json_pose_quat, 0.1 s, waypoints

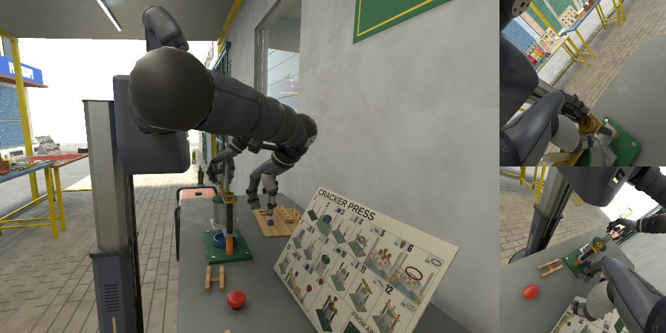R 319 -266 252, 0 0 -100, -39 92 0, 43, tips 14 18 124, 24 76 126, 6 76 125, -10 40 66, -21 39 60. L 252 116 237, 0 0 -100, 95 -32 0, 42, tips 15 -19 124, 23 -76 125, 6 -76 125, -10 -40 62, -21 -39 57. Base. Camera 162 -871 466, 20 97 -17, 98 -20 1
{"right": {"position": [0.319, -0.266, 0.252], "rotation": [0.002, -0.198, 0.980, -0.001], "gripper": 0.043, "thumb": [0.014, 0.018, 0.124], "index": [0.024, 0.076, 0.126], "middle": [0.006, 0.076, 0.125], "ring": [-0.010, 0.040, 0.066], "little": [-0.021, 0.039, 0.060]}, "left": {"position": [0.252, 0.116, 0.237], "rotation": [0.002, -0.814, -0.581, -0.001], "gripper": 0.042, "thumb": [0.015, -0.019, 0.124], "index": [0.023, -0.076, 0.125], "middle": [0.006, -0.076, 0.125], "ring": [-0.010, -0.040, 0.062], "little": [-0.021, -0.039, 0.057]}, "base": [0.000, 0.000, 0.000]}

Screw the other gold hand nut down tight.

{"right": {"position": [0.318, -0.265, 0.251], "rotation": [0.003, -0.202, 0.979, -0.002], "gripper": 0.044, "thumb": [0.015, 0.018, 0.124], "middle": [0.007, 0.076, 0.125], "little": [-0.021, 0.039, 0.059]}, "left": {"position": [0.251, 0.117, 0.236], "rotation": [-0.002, -0.492, -0.871, -0.001], "gripper": 0.033, "thumb": [0.015, -0.024, 0.124], "index": [0.023, -0.072, 0.125], "middle": [0.006, -0.073, 0.125], "ring": [-0.010, -0.040, 0.066], "little": [-0.021, -0.039, 0.059]}, "base": [0.000, 0.000, -0.001]}
